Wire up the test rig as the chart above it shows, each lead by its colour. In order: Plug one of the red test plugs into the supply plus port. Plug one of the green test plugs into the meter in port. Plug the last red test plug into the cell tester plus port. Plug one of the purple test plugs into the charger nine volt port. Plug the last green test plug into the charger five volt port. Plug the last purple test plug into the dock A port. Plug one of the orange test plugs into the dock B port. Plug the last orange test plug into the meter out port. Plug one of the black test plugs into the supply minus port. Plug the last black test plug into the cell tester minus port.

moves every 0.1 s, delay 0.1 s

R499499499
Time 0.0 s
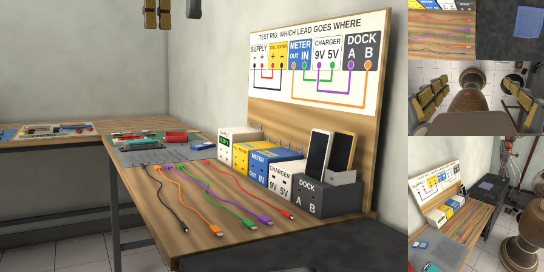C511 R488486384499600500545500411132e395376357

B502502504
B508507515
B515513529
B522520542
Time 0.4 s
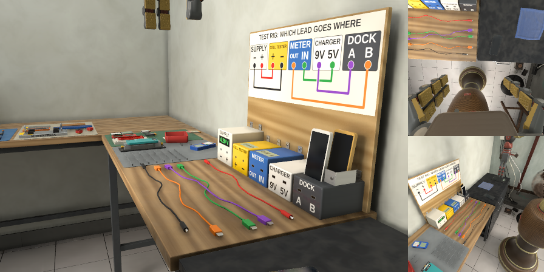C511 R487486389499600500548501412132e395376359

B527526554
B532530564
B535533570
B536535573
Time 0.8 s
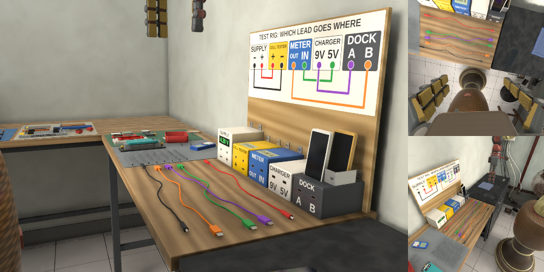C511 R484486426499600500562500422132e399376378

B536535573
B534533570
B532530564
B528526554
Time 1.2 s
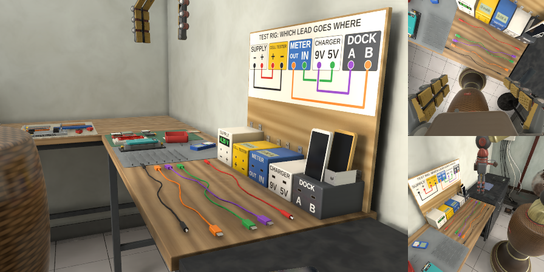C511 R470486469499600499578500437132e397376403

B522521543
B515514530
B508507516
hold
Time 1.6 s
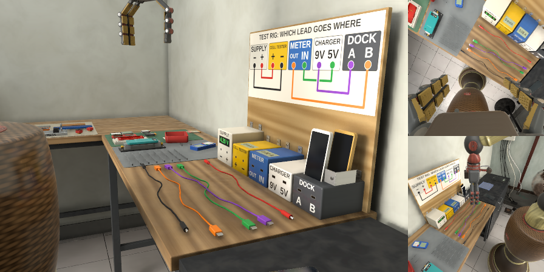C511 R459486492500600499584499446132e393376419

hold
hold
hold
R500501502500500500460
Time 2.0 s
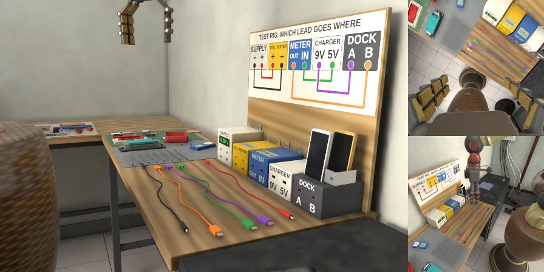C511 R459486491500600499584500447132e393376420

R506508504500499500460
R513517509501497499460
R520529515501492499500
R526537521500487500460
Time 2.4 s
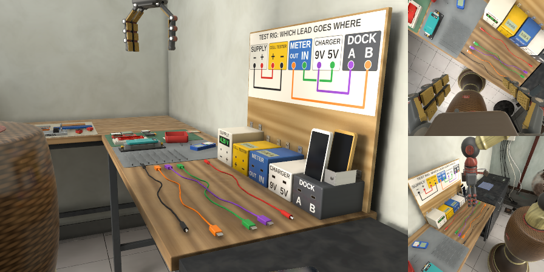C511 R463492495500600500586500450126e397378424

R529542523500482500460
R530544524501480499460
R530543524501479499460
R529543523501479499460
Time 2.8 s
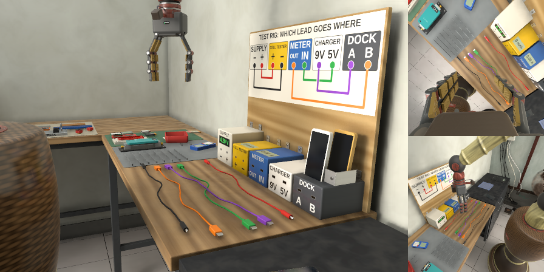C511 R475511506499600499597501474091e411386439

R529544523501479499460
R530544524501479499460
R530543525501479499466
R529544524501479499500
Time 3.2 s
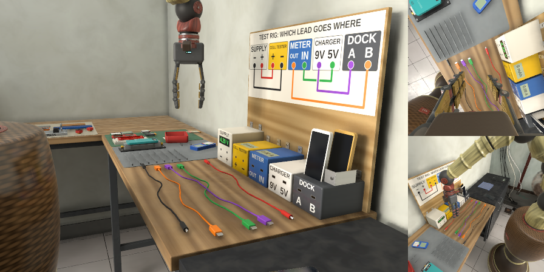C511 R488530517499600499600501506054e427399454

R528546522501479499500
R525546520502480498500
R520543516502485498500
R514537512501491499500
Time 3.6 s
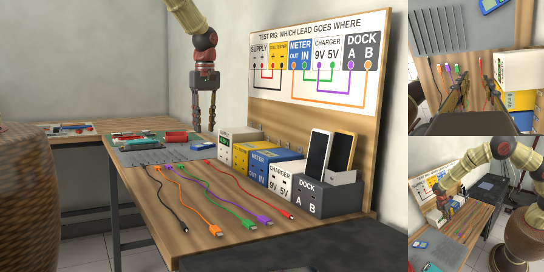C511 R500551527499600499594501535034e439416466

R508526507
R503515503
R500506500
hold
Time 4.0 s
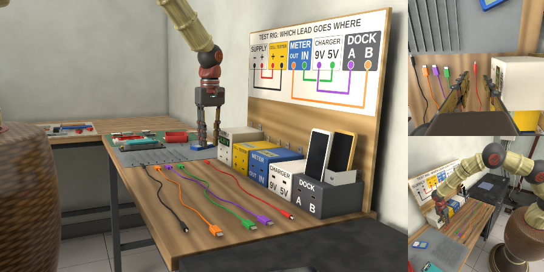C511 R503562530499600499592501540034e445427471

hold
R499499500
hold
hold
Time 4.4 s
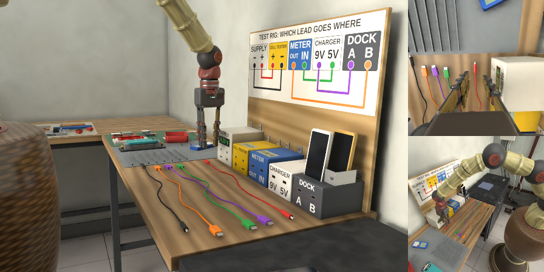C511 R503563530500600500592500540034e445427471

hold
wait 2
R499497499
R499496499
hold
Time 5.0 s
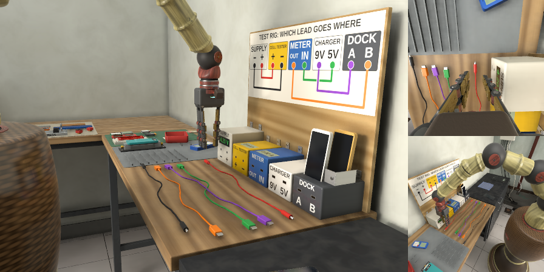C511 R503562530500600500592500540034e445427471

hold
hold
R498506500
R497515501
R497522501
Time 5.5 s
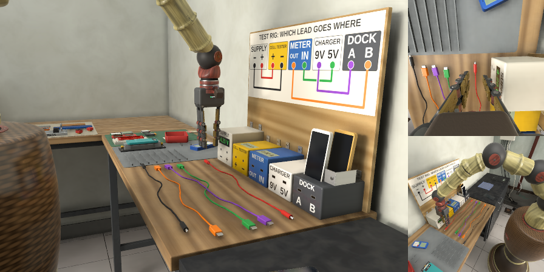C511 R503563530500600500592500540034e445427471

R498524500
R499523499
R499520499
R499512499
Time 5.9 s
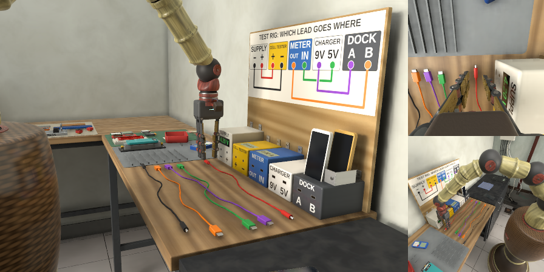C511 R502574530500600500592500540034e447434474

R499505499
hold
hold
R499498499500500500466
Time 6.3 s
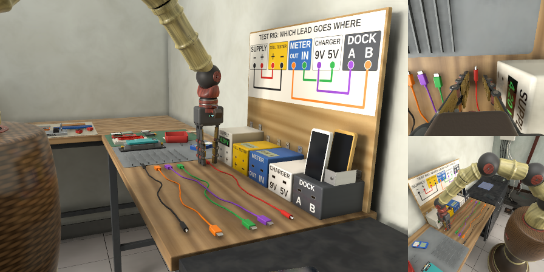C511 R502578530500600500592500540034e448437475

hold
hold
hold
hold
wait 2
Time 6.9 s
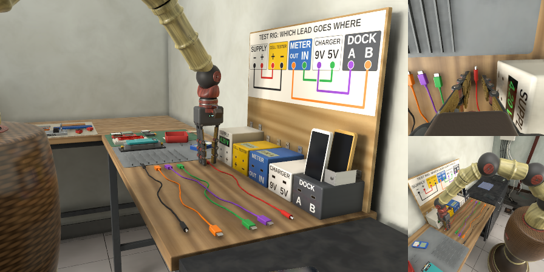C511 R502578530500600500592500540025e448437475

hold
hold
hold
hold
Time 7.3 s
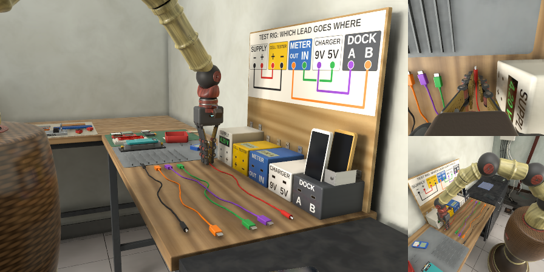C511 R502578530500600500592500540010e448437475

hold
hold
hold
R499486499500501500500
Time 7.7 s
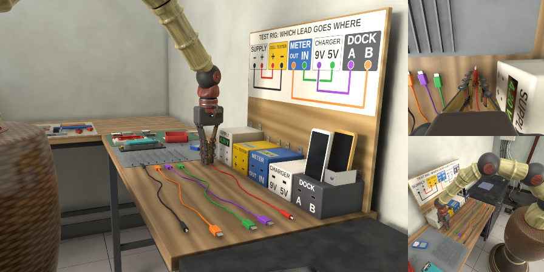C511 R502578530500600500592500540009e448437475

R499476499500504500500
R499474499501516499500
R498480498500529500500
R498484497500536501500
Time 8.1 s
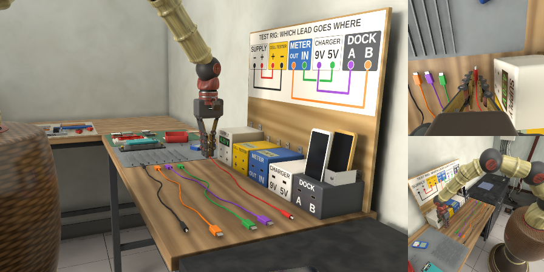C511 R502571530501600500596499529009e446431473

R498485496500538501500
R496487493500538500500
R496487491500538500500
R495490489500538500500
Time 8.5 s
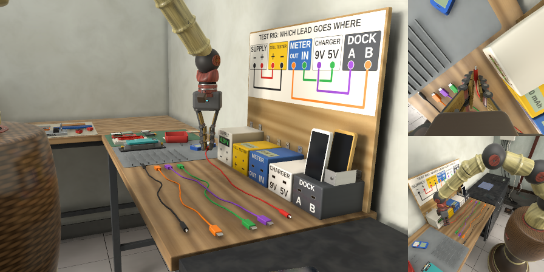C511 R501565528500600500597500474009e444427471

R494494488500538501500
R495499487500538501500
R499502488500536500500
R506506493500530500500
